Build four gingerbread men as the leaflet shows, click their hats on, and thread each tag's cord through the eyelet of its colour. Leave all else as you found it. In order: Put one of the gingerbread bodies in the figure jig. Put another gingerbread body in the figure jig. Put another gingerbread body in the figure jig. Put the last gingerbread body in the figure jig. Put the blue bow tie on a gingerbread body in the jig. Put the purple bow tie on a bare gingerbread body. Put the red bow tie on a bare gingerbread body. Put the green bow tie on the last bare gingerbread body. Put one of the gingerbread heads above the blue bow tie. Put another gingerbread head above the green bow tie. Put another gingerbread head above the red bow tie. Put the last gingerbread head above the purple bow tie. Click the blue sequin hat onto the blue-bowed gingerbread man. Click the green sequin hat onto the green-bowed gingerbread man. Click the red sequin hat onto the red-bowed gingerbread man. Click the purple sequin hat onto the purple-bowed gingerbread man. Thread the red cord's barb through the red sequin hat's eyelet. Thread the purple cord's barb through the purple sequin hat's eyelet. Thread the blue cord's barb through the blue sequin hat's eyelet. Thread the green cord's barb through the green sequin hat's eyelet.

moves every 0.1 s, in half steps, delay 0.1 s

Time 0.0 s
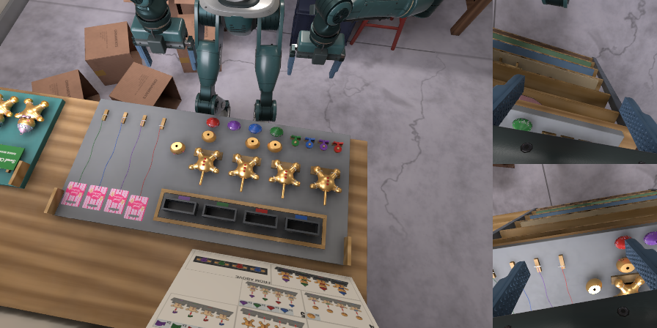C570 R453640372500600500600500490110e385595404 L549656380500600500600500491110e615618410

hold
B501502500
B504506499
B507511497
B511516496
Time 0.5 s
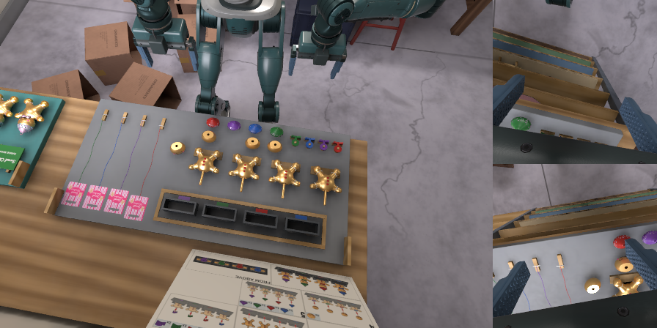C570 R454640371500600500599500490110e386595403 L550655379500600500600500490110e616618409

B515521495
B518526494
B520530493
B521532492
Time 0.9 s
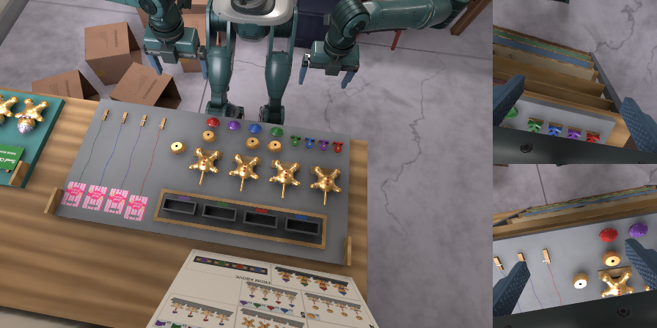C570 R462640364500600500599500488110e394595398 L558656370500600500599500489110e623618400

B523534492
B524535492
B524535492
B523534492
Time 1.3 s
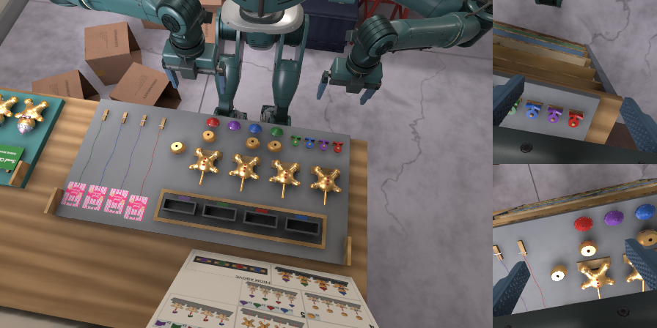C570 R474640353500600500599500486110e406595389 L570656357500600500599500486110e636618386

B522533492
B520531493
B518527494
B516523494
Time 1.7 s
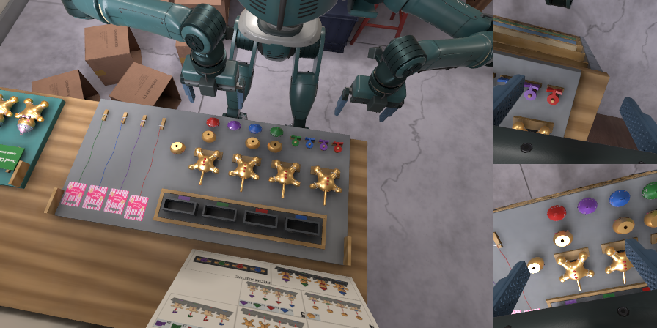C570 R484640343500600500599500483110e418595380 L580656344500600500599500484110e647618371

B513519495
B509514497
B505508498
hold
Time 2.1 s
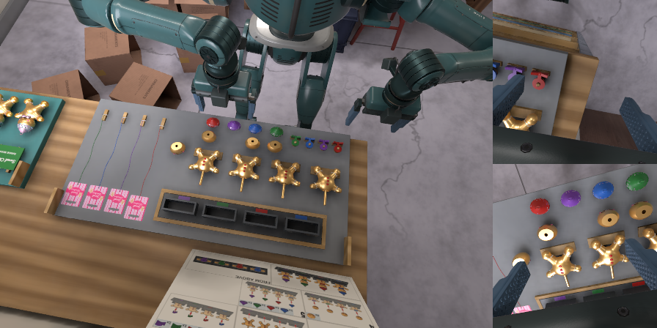C570 R490640337500600500598500482110e425595374 L586656337500600500599500483110e654618362

hold
hold
hold
R500498500500500500460 L500498500500500500460
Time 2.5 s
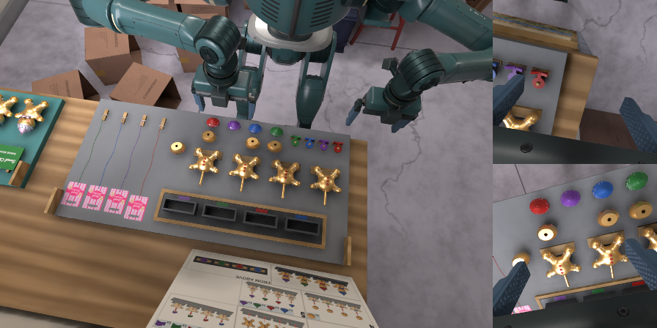C570 R490640337500600500598500482110e425595374 L586656337500600500598500483110e654618362

R500482500500500500460 L500482500500500500460
R500466500500500500460 L500462500500500500460
R500464500500500500460 L500444500500500500460
R500470500500500500460 L501434498500500500460e494468489
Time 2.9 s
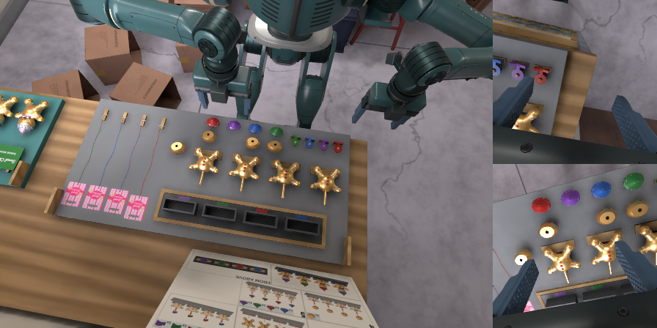C570 R490636337500600500598500482084e425593374 L586650337500600500598500483086e654617361

R500482500500500500460 L499434497500500500460e496458489
R500494500e499496502 L498438499500500500468e494456493
L500450500e493464495
L500466500e493478495
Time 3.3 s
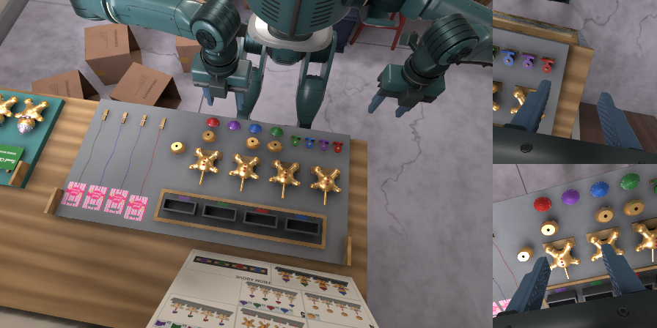C570 R490632337500600500598500482055e426591374 L586636337500600499598500482050e653608359

L500482500e496486498
hold
hold
hold
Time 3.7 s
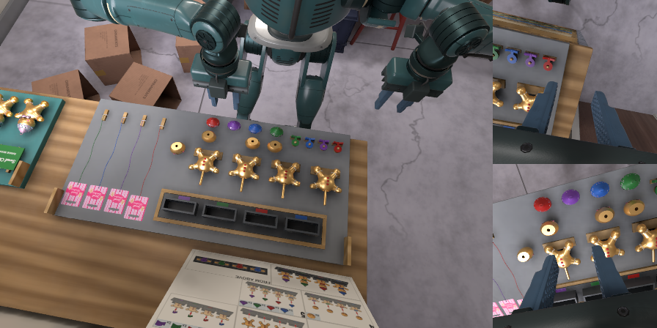C570 R490632337500600500598500482040e426592374 L586632337500600500598500483040e652605359

hold
R502500501
R509502504502498496500
R518502508505496489500e501500498
R528504510506494485500
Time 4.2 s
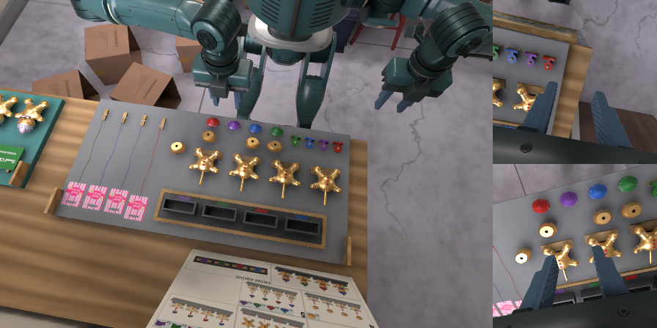C570 R491632338503600501599498483040e426592374 L586632337500600500598500483040e652605359

R536504513509492480500e501504498
R547502518511490474500e501504498
R554496522514490469500e501504498
R563492526515490465500e499508497
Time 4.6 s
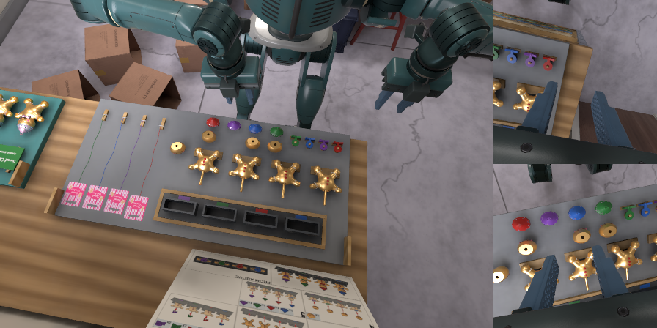C570 R502633341522597511597479489040e426592374 L586632337500600500598500483040e652605359

R569484526516490459500e499512497
R576474527516492453500e499512497
R578464526518496449500e499512497
R580452522520498445500e499512497
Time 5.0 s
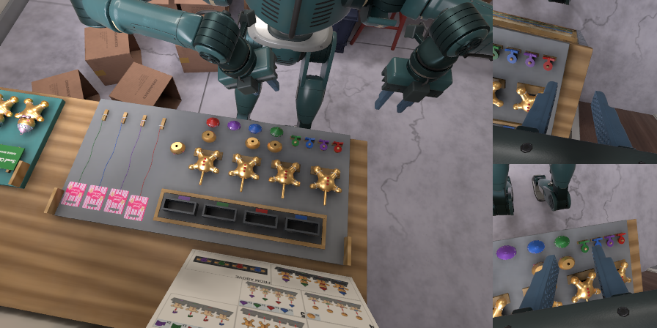C570 R516628346548585522588453491040e426594373 L586632337500600500598500483040e652605359

R580440516519502441500e499516497
R576430505520508439500e500520496
R569418491523514438500e500518496
R561410475525522439500e496518498
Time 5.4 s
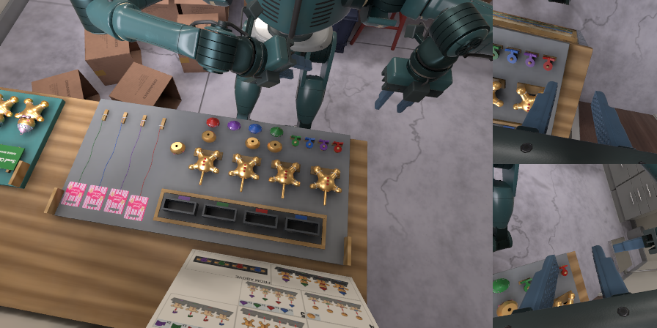C570 R533615348580552530559422479040e426597372 L586632337500600500598500483040e652605359

R550410456525530439500e499520497
R535412437528536442500e499522497
R520422415530542448500e499522497
R508438398534548454500e499522497
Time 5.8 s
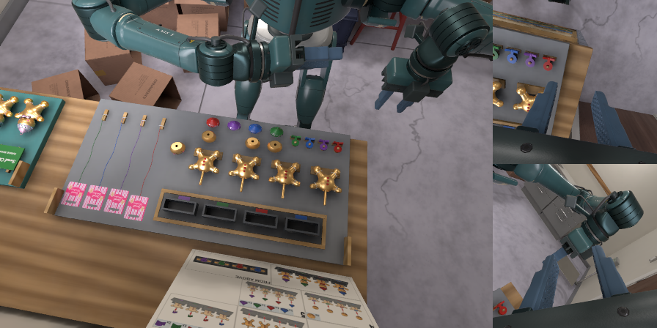C570 R543595337599507513513412454040e427601371 L586632337500600500598500483040e652605359

R492460385538554462500e502522496
R478486377543556471500e502524496
R466516374546558481500e498524499
R459548379550556491500e501524498
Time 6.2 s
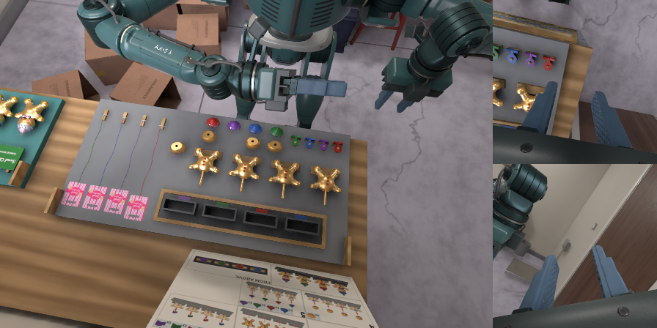C570 R540589312595484472469431435040e427605370 L586632337500600499598500483040e652605359

R455574393558550497500e501520498
R458582416569542498500e503516497
R470572445578534493500e506504496
R482560470583526484500e510494493
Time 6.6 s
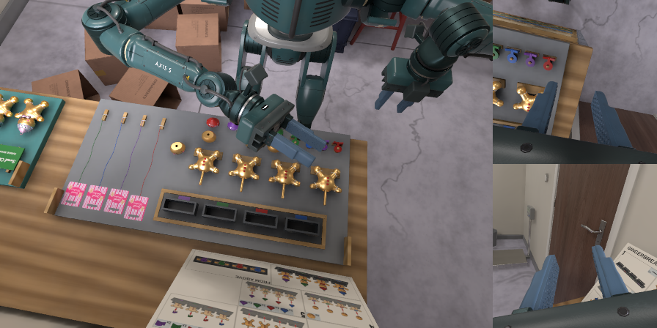C570 R531604291578503438442466426040e427609370 L586632337500600500598500483040e652605359

R486558483588526484500e513482490
R480570491588530493500e513476490
R472576503583532506500e516472489
R467576516575530513500
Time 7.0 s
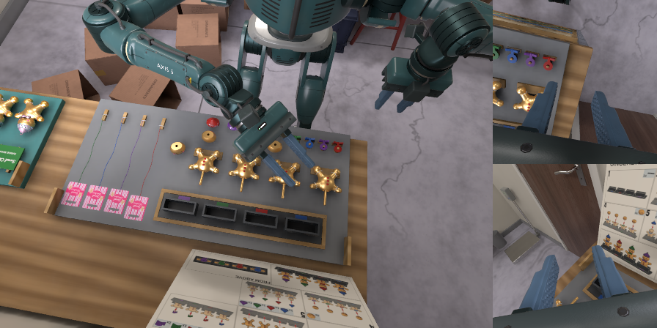C570 R526621288563545437423524441040e431604367 L586632337500600499598500483040e652605359

R465568530569528517500
R464558543566526518500
R464548552564526519500
R465538559558524521500
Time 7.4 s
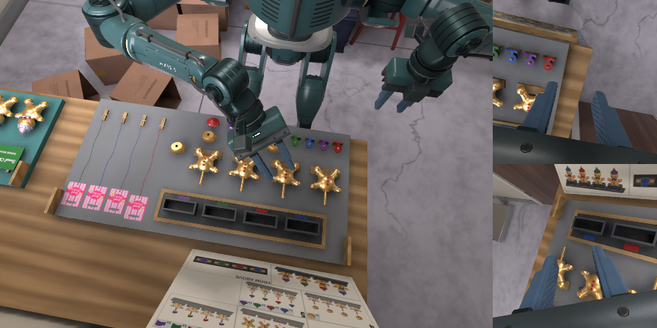C570 R518634297544579458410536474040e434599365 L586632337500600500598500483040e652605359

R465526563554520522500
R465516563549518522500
R468508562545516522500
R471500561541514520500e514474498
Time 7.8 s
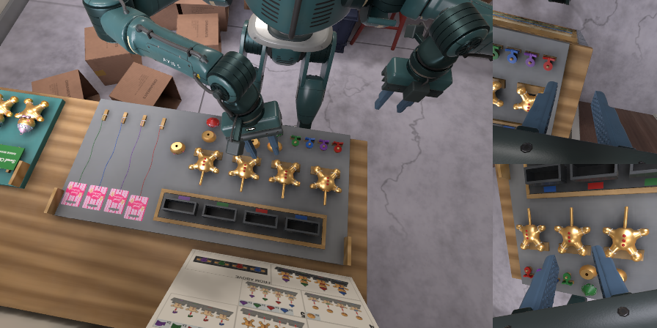C570 R512638310528594483404528498040e436596364 L586632337500600500598500483040e652605359

R472494558538512519500
R475490552533510519500
R477488547530508517500
R480486541526506516500
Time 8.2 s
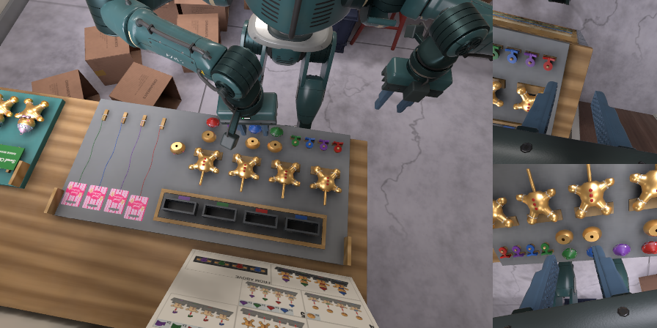C570 R506636322515599508402514512040e439591364 L586632337500600500598500483040e652605359

R483486534520504513500
R486486527517504510500
R488488521514502508500
R494492515508500506500
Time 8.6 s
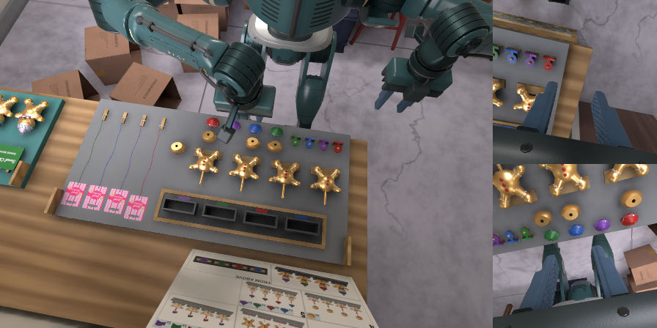C570 R503633329507597523402503517040e440589364 L586632337500600500598500483040e652605359

R497496507505500504500
hold
hold
hold
L497500501502500501500
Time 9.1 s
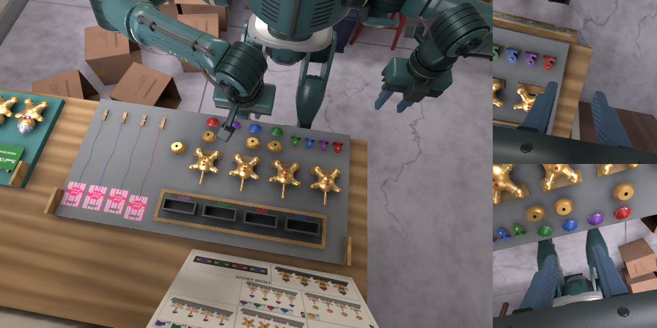C570 R502632331504597526402500517040e441588363 L586632337500600500598500483040e652605359

L492502503503500503500
L483502508506502507500
L476502514510502511500
L468502519513502515500
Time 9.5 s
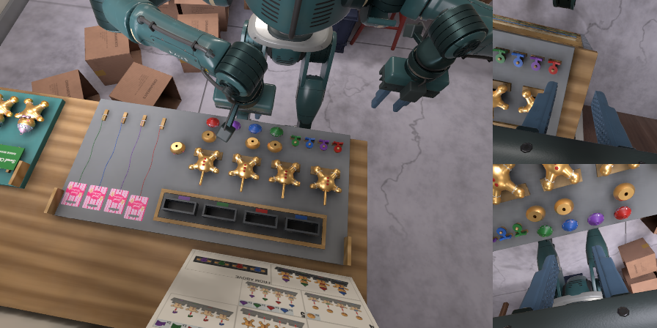C570 R502632331504597526402500517040e441588363 L582633339495600505598506482040e652605358

L459500523517504521500e495500496
L452498529520504524500e498494499
L446494533524502526500e499496497
L438486536528500530500e496500494
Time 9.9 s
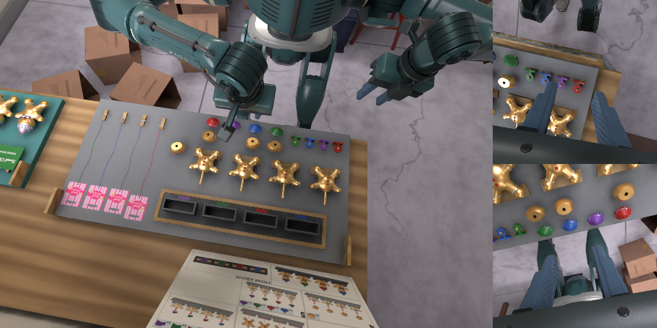C570 R502632331504597526402500517040e441588363 L574633344481597517596522481040e651605357

L432478540533496534500e494504493
L428470540537494536500e496502494
L424458539540492539500e494502493
L421444535543488541500e491506490
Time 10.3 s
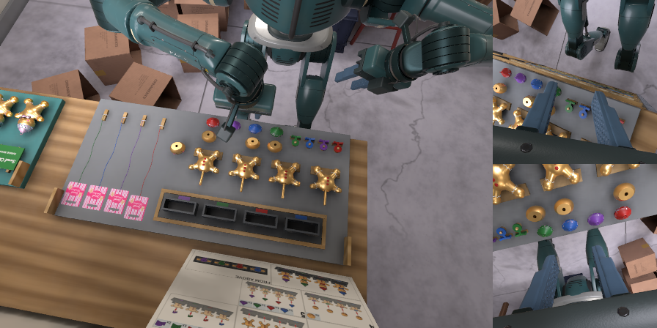C570 R502632331504597526402500517040e441588363 L559627353457581540587549493040e650605355

L423434527550484540500e491504490
L424424514555478539500e492500492
L425414497557474540500e494502493
L429408477560468537500e490508489
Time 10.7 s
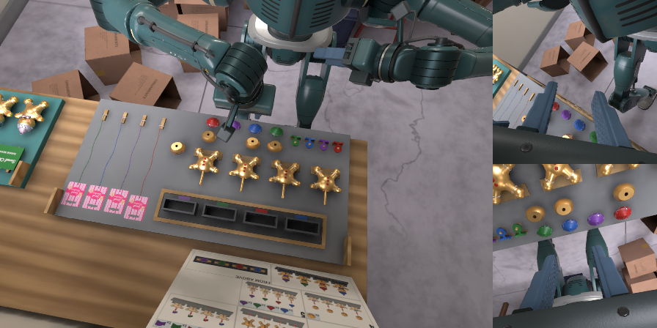C570 R502632331504597526402500517040e441588363 L542611358431545557568568528040e647606353

L433410458564464533500e491506490
L439416434568460530500e488506488
L446426409572454525500e489504491
Re499498502 L456444387574452520500e489504491
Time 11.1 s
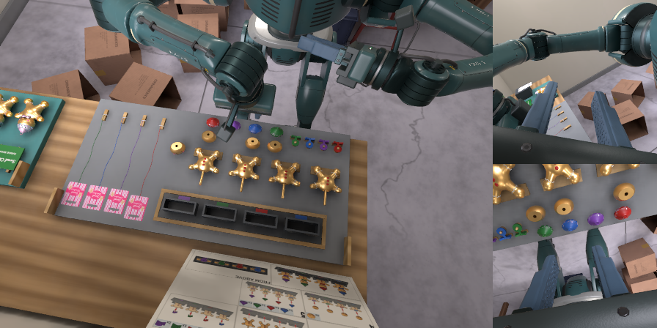C570 R502632331504597526402500517040e441588363 L527592347411500545538555574040e645606350

L464464368577448514500e486506487
L472490354577444508500e487502490
L481520350574444500500e487498490
L493542353571444492500e484498486
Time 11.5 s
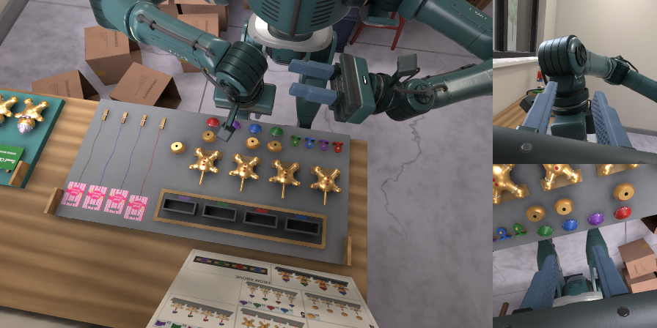C570 R502632331504597526402500517040e441589364 L519587313402479494494497600040e641606347

L503556368567446486500
L512570387563450480500e485490489
L520586406561454475500e480494487
L526586426555458470500
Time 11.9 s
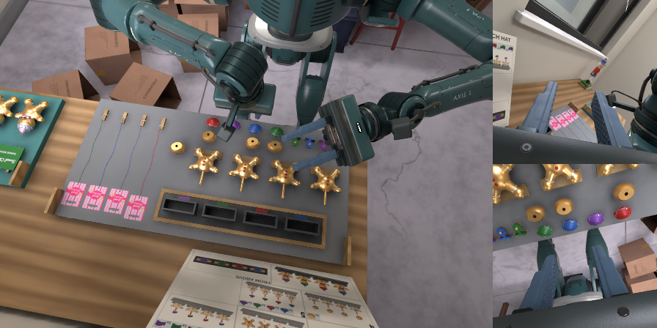C570 R502632331504597526402500517040e441588363 L520600290410502457460459582040e638605345

L533582449551462468500e484482491
L537582470550466465500e484484491
L539580491549474463500e481484489
L542572510547480462500e481484489
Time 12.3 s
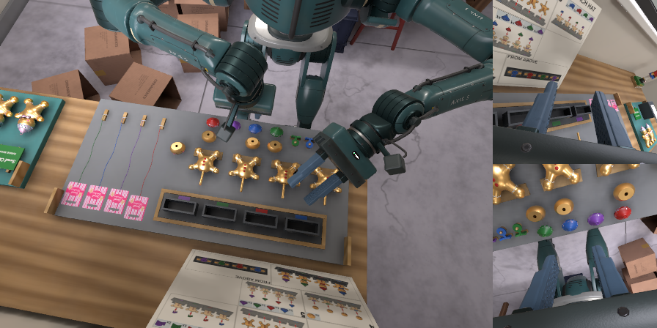C570 R502632331504597526402500517040e441588364 L527618280429542444430447548040e634602343

L542566525547484462500
L542556538545486463500
L544546548544490465500
L543538556544496465500
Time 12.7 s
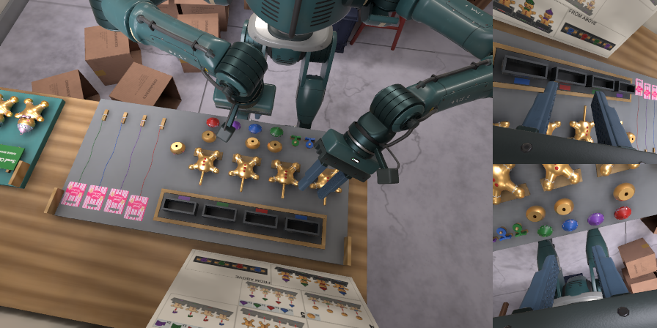C570 R502632331504597526402500517040e441587363 L536632287452577458412457522040e631598341

L541528560541500466500
L540516563538502469500
L538506563537502470500
L537500560536504472500
